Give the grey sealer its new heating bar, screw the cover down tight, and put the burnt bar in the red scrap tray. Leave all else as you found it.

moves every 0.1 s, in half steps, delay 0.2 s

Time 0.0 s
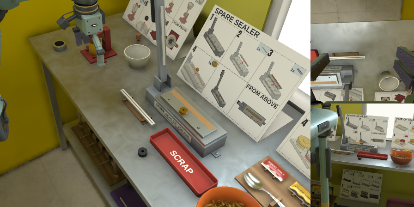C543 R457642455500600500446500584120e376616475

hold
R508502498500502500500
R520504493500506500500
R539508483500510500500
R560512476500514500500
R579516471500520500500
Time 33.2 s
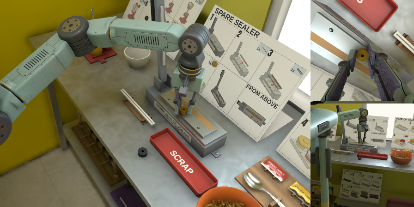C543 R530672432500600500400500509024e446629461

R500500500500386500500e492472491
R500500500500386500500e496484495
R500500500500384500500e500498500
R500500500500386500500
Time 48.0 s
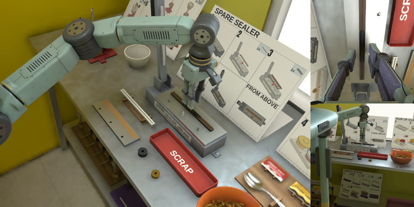C543 R537667437500600500418500442027e452630457

R501532503
R500530500
R500526500
R500518500
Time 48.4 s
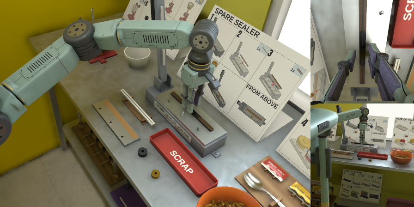C543 R537673437500600500419500442027e451633459

R500512500
R500508500
hold
R500502500
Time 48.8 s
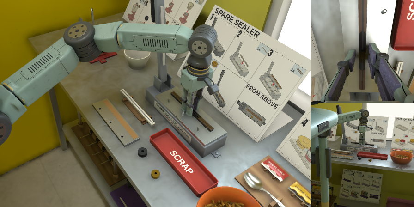C543 R537676437500600500418500442027e451634459

R500500500500500500483
hold
hold
hold
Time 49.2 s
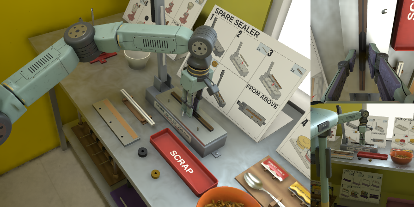C543 R537676437500600500418500442020e451634459

hold
hold
R500500500500500500495
hold
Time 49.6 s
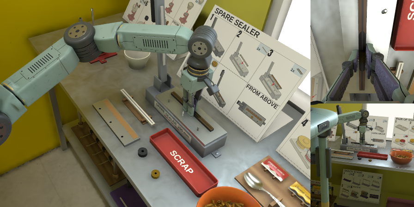C543 R537676437500600500418500442014e451634459

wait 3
R500496500
R500490500
R500480500
R499474497
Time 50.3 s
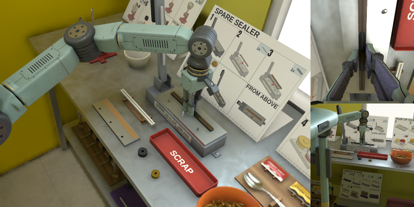C543 R537676437500600500418500442013e451634459

R499460490
R496448479
R489444450
R481454420
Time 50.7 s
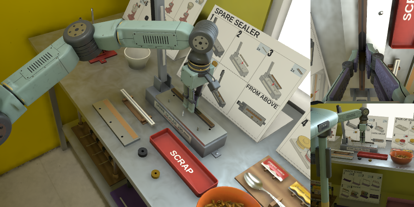C543 R536669436500600500418500442013e451630457

R478472398
R477492392
R477514392
R478536402
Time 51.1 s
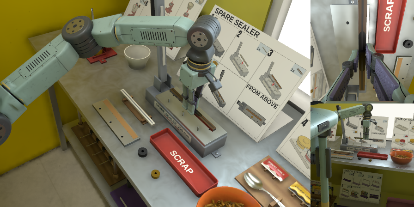C543 R533661419501600500418501442013e453625452

R484560424
R487574446
R494564474
R497548489
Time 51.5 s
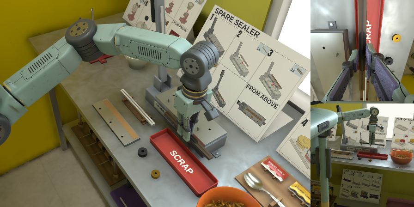C543 R529670400500600501418501442013e457628450

R499526497500498500500
hold
hold
hold
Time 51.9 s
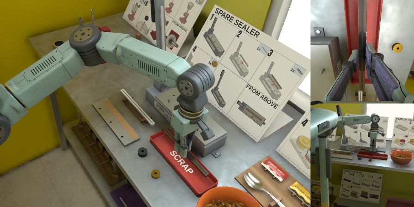C543 R529679397500600500419500441013e457631451

hold
R499512502
R499528502
R500540500
R500540500500502500500
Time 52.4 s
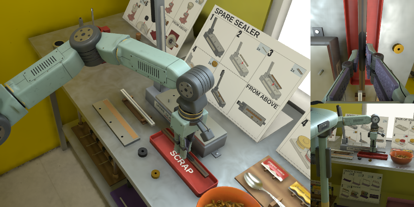C543 R528682398500600500419500442013e457633452

R500530500
R500516500
R500506500
R500504500500500500511
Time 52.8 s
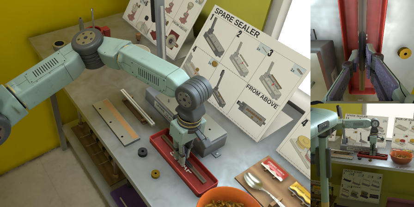C543 R528688398500600500418500442013e458635453

hold
hold
hold
hold
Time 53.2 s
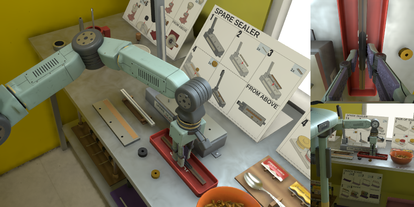C543 R528688398500600500418500442025e458636453

hold
R500478500
R498458503
R490448517
R476454537500500500506
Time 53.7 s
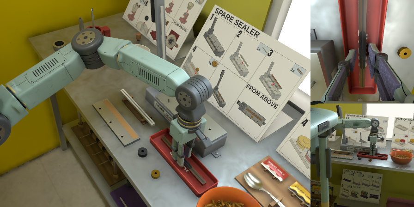C543 R528684398500600500418500442025e457634452

R460468562
R446478582
R439490594
R441496595
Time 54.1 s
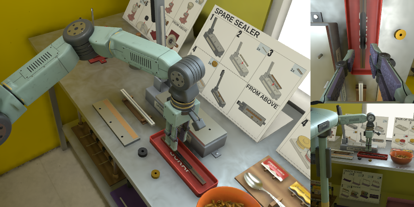C543 R520677410501600500418501442031e447630461

R441500595
R439500594
R439500594
R440502592
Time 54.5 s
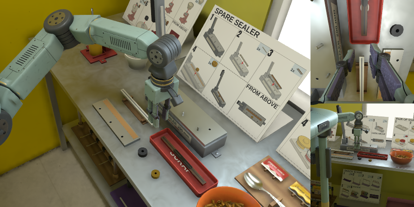C543 R507676429501600500418501442031e430631473

R443506587
R452510576
R465512556
R478514534
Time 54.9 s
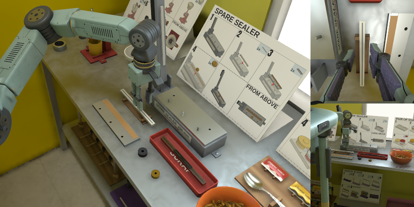C543 R495677447500600500418500442031e413634481

R492510514
R497504505
hold
hold
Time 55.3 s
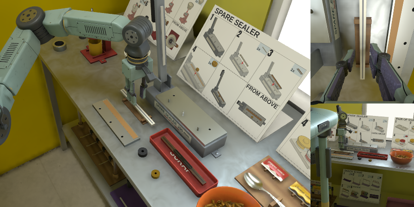C543 R492679452500600500418500442031e409636482

R501512498
R501526498
R500532500
R498530499
R498524499
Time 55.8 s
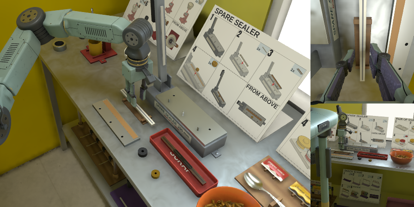C543 R492683452500600500418500442031e409637483

R500518500
R500512500
R500508500
hold
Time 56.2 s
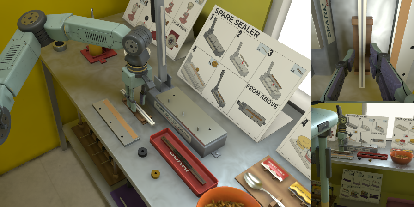C543 R492687452500600500418500442031e409639484

hold
R500500500500500500479
hold
hold
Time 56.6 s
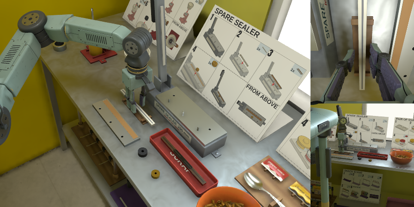C543 R492688452500600500418500442030e409640484

hold
hold
hold
hold
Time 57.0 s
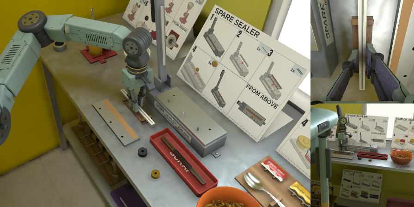C543 R492688452500600500418500442014e409640484

R500500500500500500495
hold
hold
hold
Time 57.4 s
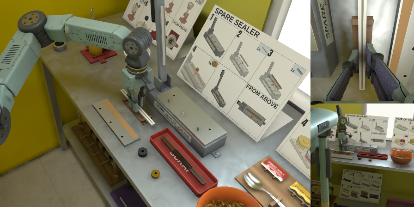C543 R492688452500600500418500442013e409640484

hold
R500488500
R500474500
R501458498
R504444498
R513426494
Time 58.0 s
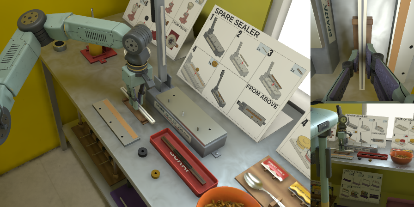C543 R492683452500600500418500442013e409637483

R526416487
R547420474
R565436463
R581458454
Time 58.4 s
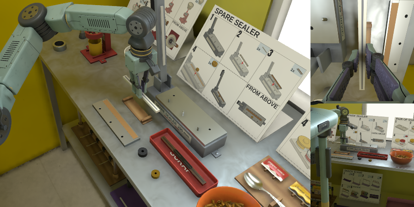C543 R498667449500600500418500442013e415629478

R588480451
R592494451
R596500453
R600502467
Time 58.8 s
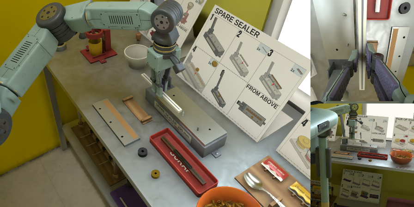C543 R516661439499600500418499442013e434625468

R596508486
R570532503
R542558515
R519562515
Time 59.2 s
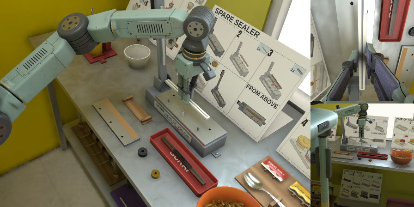C543 R534663435499600500418499442013e451627456

R505544507
R501522503
R499508502
hold
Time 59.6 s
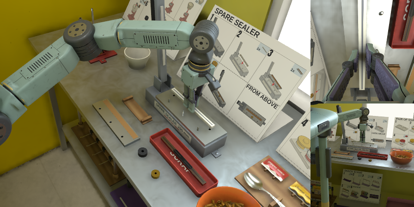C543 R537673437500600500418500442013e451632458

hold
R500500500
R500502500
R500506500
R500508500
R500508500
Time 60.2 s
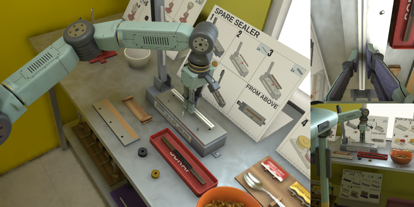C543 R537674437500600500418500442013e451632458

R500508500
R500508500
R500508500
R498508499
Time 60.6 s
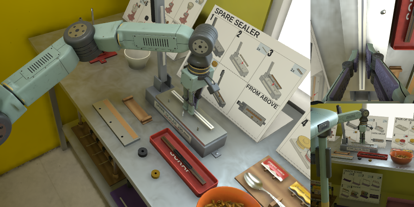C543 R537675437500600500418500442013e451633459

hold
R500502500
hold
hold
R500504500500500500512
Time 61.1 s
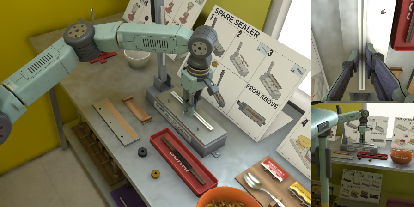C543 R537676437500600500418500442013e451634459

hold
hold
R500498500
hold
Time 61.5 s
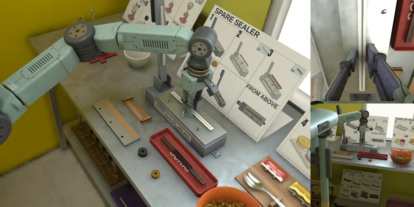C543 R537677437500600500418500442026e451634459

hold
R500488500
R500468500
R488456500
R469458501
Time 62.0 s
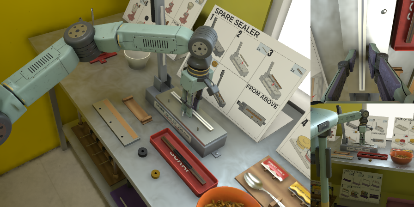C543 R537675437500600500418500442026e451632458

R443466502500500500540
R418478502499500502540
R402488502499500502540
R398496501500500500540
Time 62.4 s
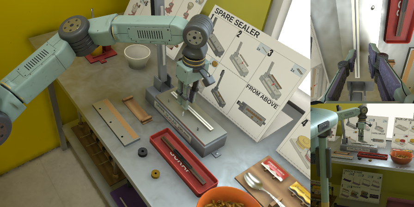C543 R528667437500600500418500442027e442628464

R395498502500500500540e418502550
R393500501e419506546
R397502503e418504538
R395506502
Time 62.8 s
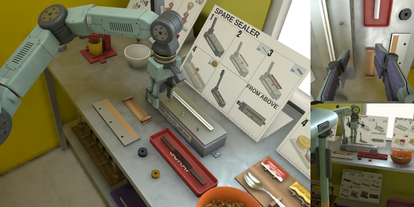C543 R506666437501600501418501442059e424628474

R401518501
R405534501
R424550500
R447562500
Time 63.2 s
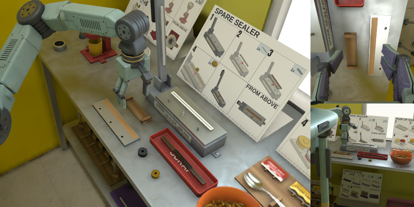C543 R485668437501600501418501442077e406630481

R468562500
R486546501
R496528500
R500512500
